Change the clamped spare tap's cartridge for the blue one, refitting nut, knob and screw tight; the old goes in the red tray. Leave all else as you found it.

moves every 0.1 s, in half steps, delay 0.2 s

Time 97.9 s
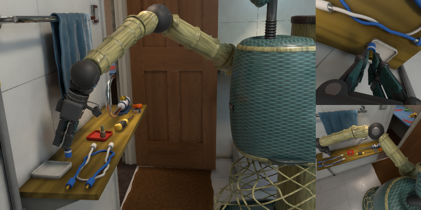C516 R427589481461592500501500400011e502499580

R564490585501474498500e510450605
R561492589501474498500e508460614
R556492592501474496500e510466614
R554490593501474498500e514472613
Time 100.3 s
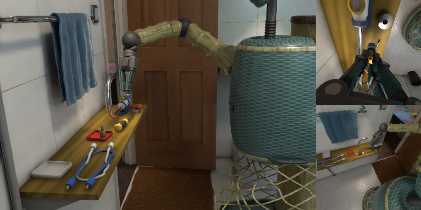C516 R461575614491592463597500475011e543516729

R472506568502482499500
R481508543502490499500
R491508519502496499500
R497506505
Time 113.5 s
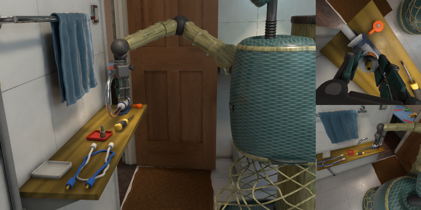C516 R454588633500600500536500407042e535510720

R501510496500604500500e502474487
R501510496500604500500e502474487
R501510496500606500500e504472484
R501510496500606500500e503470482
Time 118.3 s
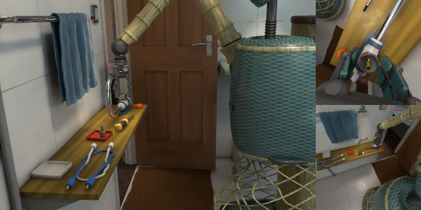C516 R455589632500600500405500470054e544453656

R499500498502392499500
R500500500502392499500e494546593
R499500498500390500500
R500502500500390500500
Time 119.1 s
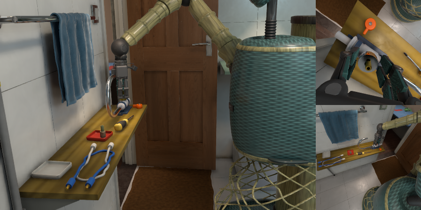C516 R455589632500600500541500409054e542473694

R499500498502392499500e490554551
R501500498500408500500
R502502499500434500500
R502500499500462500500
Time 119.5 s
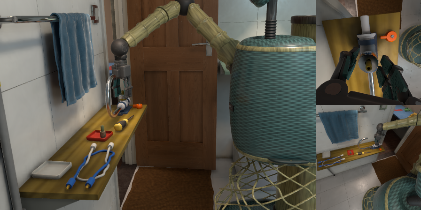C516 R454589633500600500594500465054e540484705

R501498498500486500460
R500500500500498500460
R500500500500500500460
R502500499500500500490
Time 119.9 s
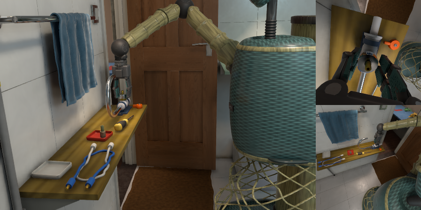C516 R454589633500600500598500482042e540486706

R502500499500502500490
R502500499500516500490
R502500499500538500500e501488489
R501500498500568500500
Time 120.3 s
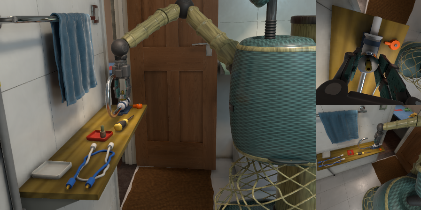C516 R454589633500600500598500478041e540485706

R501500498499594498500
R501500498498608499500e507452452
R502502499498610499500e508452450
R502502499498610499500e508450441
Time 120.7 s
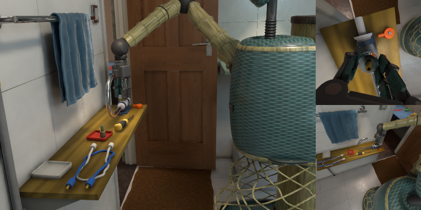C516 R454589633500600500572500431041e540479700

R501502498498610499500e506450436
R502502499498612499500e507452431
R502500499498612499500e506454427
R502500499498612501500
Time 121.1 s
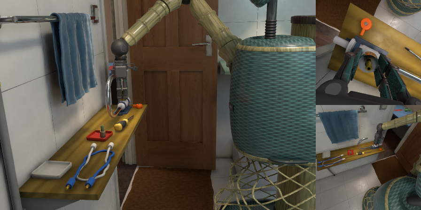C516 R454589632500600500496500400041e542468687

R502500499498610501500e505458415
R502500499498610501500
R502500499498610501500e502466406
R502500499500612500500
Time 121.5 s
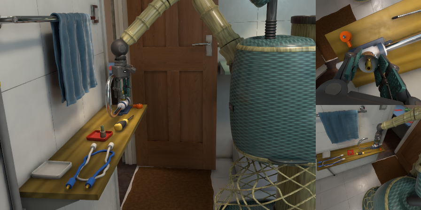C516 R454589632500600500416500445041e543456663

R502500499501610502500e500474400
R502500499501610502500
R502500499500610500500e499486394
R500500500502610499500e496494393
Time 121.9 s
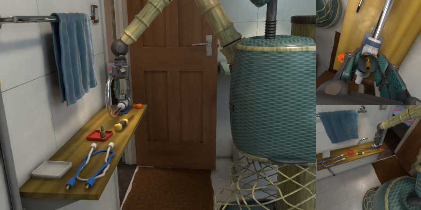C516 R454590632500600499404500526041e543450642

R500500500502610499500
R500498500502610499500e493504390
R500498500502608499500
R500498500501592498500e489518391
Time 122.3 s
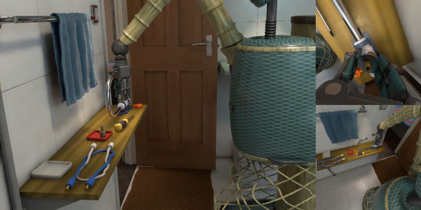C516 R454590632499600499456500590041e542450620

R500498500499568498500e488522401
R500498500500540500500
hold
hold
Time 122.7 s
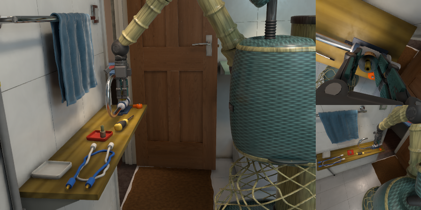C516 R454590632499600500508500600041e540453601

R500498500500500500512
hold
hold
R500498500502498499500
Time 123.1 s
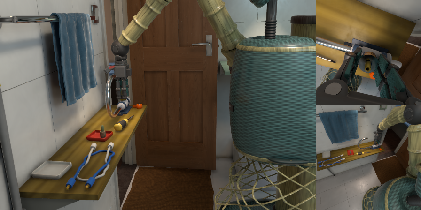C516 R454590632500600499510501600053e540453601

hold
R502498499500484500500
R502498499500462500500
R500498500500432500500
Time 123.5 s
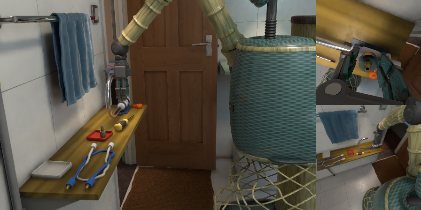C516 R454590632500600500504500600054e541453601

R499498498500406500500e509482589
R500498500500394500500
R500500500502390499500e507490604
R501500498502390499500
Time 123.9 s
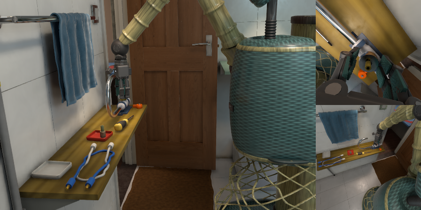C516 R454589632500600500442500582054e543449618

R500500500500390500500
R500500500499392498500e503508603
R500502500500392500500
R500502500500392500500e501520604
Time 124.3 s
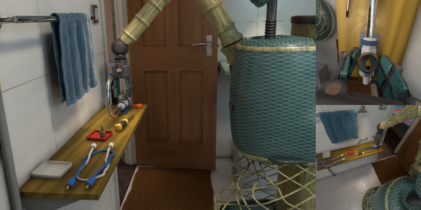C516 R454589632500600500401500511054e544450641

R502500499500392500500
R500500500500390500500e498532601
R499502498500392500500
R499502498502392499500e496542593
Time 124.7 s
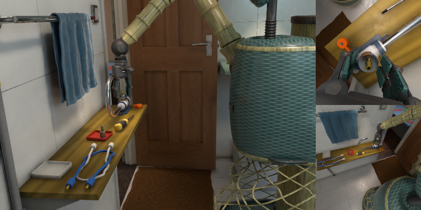C516 R455589632500600500419500441054e544453658

R501500498502392499500
R502500499500392500500
R500500500500390500500e493554583
R500502500500390500500
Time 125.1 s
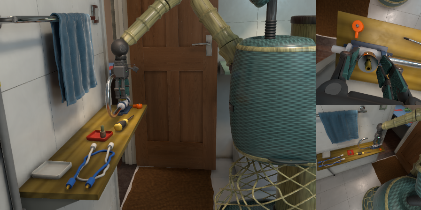C516 R454589632500600500490500401054e543462678

R500502500500392500500e491556569
R501500498500392500500
R499500498500392500500e491554555
R500502500500408500500
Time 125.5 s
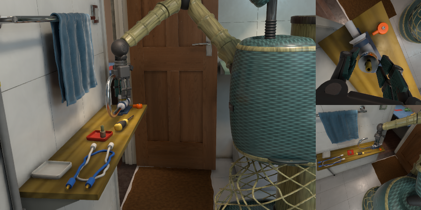C516 R455589633500600500568500426054e541474695

R500500500500432500500
R501498498500460500500
R501498498500486500460
R502500499500498500460e499506504
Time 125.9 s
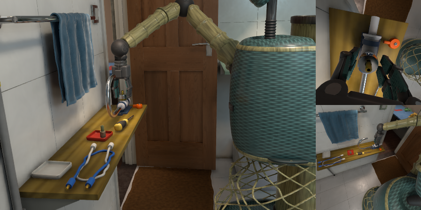C516 R454589633500600500598500480054e540484704

R500500500500502500460e499506504
R502500499500502500490
R502500499500502500490
R502500499500516500490
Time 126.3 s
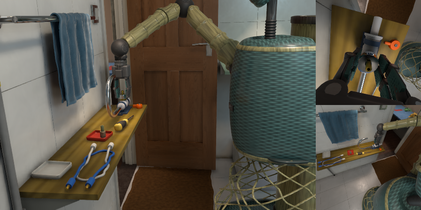C516 R454589633500600500598500482042e540485705

R502500499500538500500
R501502498500568500500
R501502498500594500500e505458459
R501502498500606500500
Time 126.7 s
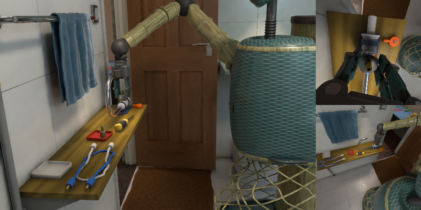C516 R454589633500600500589500455042e540480701

R502502499499610498500
R502502499499612498500e508448433
R502502499498612499500
R502502499498612501500e505450424
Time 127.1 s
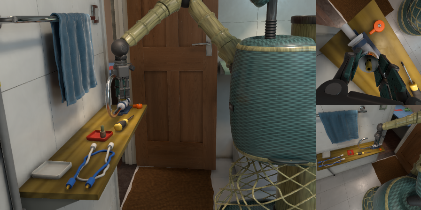C516 R454589633500600500528500404042e542469689

R501502498498612501500
R501502498498612501500e504454413
R501500498498612501500
R502500499498612501500e504464405
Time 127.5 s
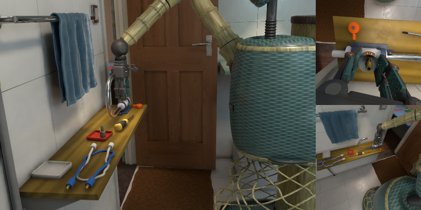C516 R454589632500600500456500410042e543461675

R502500499500612500500
R502500499500612500500e500474400
R501500498500612500500
R502500499500610500500e499484394
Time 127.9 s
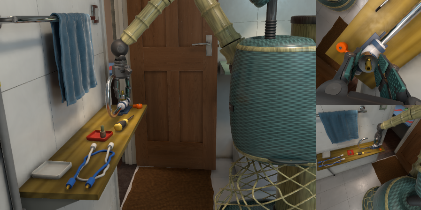C516 R454590632500600500403500474042e543453654

R502500499502610499500e497490395
R502500499502612499500
R502500499502612499500
R502500499502610499500e492508394
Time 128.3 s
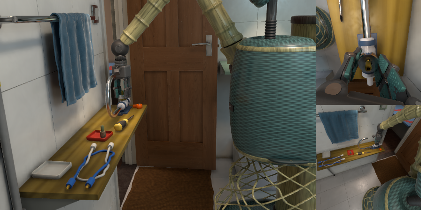C516 R454590632500600499423500564042e543449627

R502498499499608498500
R500498500499592498500
R500498500499572498500
R500498500500546500500
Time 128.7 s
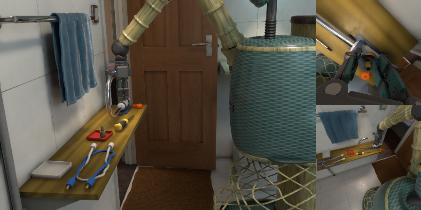C516 R454590632500600500488500599042e541452607

R500498500500524500500
hold
hold
R502498499500512500514
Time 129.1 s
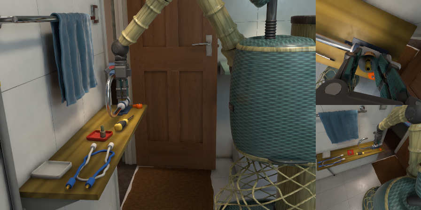C516 R454590632500600499504501600042e540453602

hold
hold
hold
R500498500
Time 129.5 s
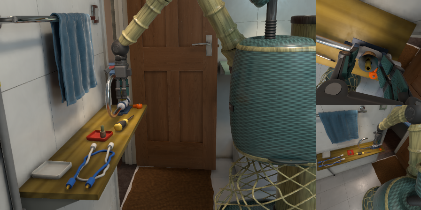C516 R455590632500600499508501600056e541453602

R500488500
R500474500500498500500
R502458499500494500500e523486502
R504450501502486499500e531480512
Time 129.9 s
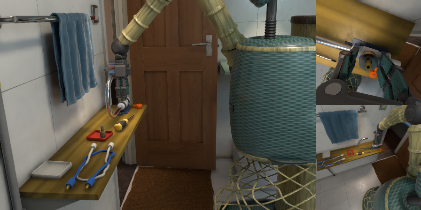C516 R454587632500600499509501600056e542452601

R511454501502462499500e535474534
R517466501500434500500
R520478505500410500500
R523488506499394498500e533476605
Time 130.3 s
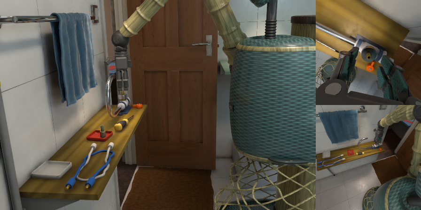C516 R457578632500600500479500598056e550447608

R523494506499390498500e530484616
R522496504500388500500e528490617
R522498504500388500500e523498616
R520498505500390500497e519506617
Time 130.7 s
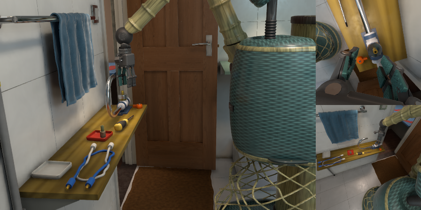C516 R462576634500600500414500550056e557443632

R518502505500390500500e515514616
R518504505500388500500e512522615
R518506503502388499500e509530616
R516510506502390499500e504538613
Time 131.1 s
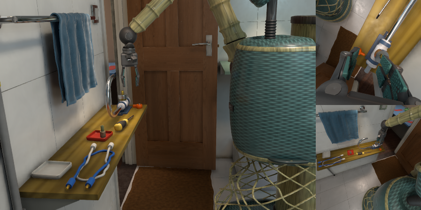C516 R466576635500600500406500467053e560445658

R516514506500390500500e500544608
R519522507500398500500e498548601
R520538513500416500500e491546584
R521556517500440500500e484540561
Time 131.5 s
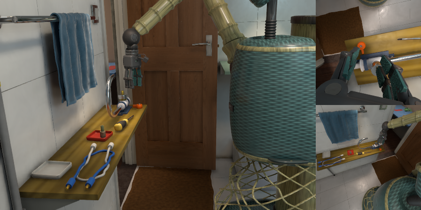C516 R470579637500600500460500408053e561455682

R520574517500468500500e476532534
R517580516500488500500e470524511
R508562512e471516502
R505538509e479510498
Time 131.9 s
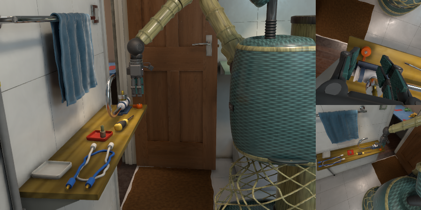C516 R474594641500600500489500401053e556462690

R501516504e491504496
Re497502497
hold
hold
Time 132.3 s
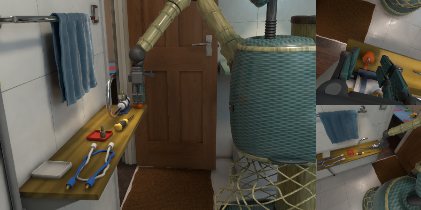C516 R474599642500600500489500401053e553463690

R499506498
R499514498502498499500
R499524498
R499530498500498500500
R502524499
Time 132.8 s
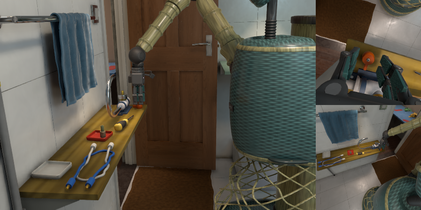C516 R474601642500600500490500401053e552463689

R502516499
hold
hold
R500500500500500500460
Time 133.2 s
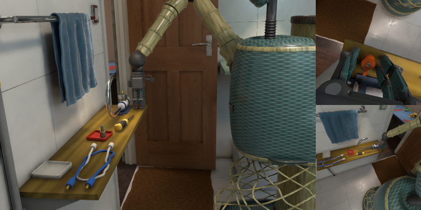C516 R474606642500600500491500400053e548465688

R500500500500500500460
R500500500500500500460
R500498500500500500466
hold
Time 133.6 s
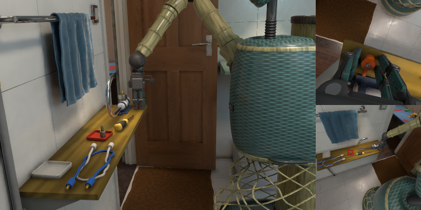C516 R474606642500600500491500400030e548465688

hold
hold
hold
R501490498500498500500e507502510
R501478498500492500500
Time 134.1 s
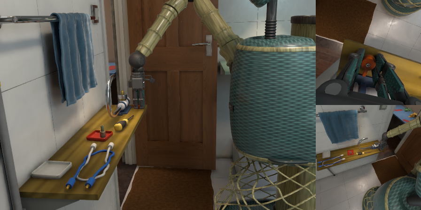C516 R474606642500600500491500400030e548465688

R506468498500474500500
R511466495500450500500
R514472490500422500500e522532560
R516480489500400500500e515548573
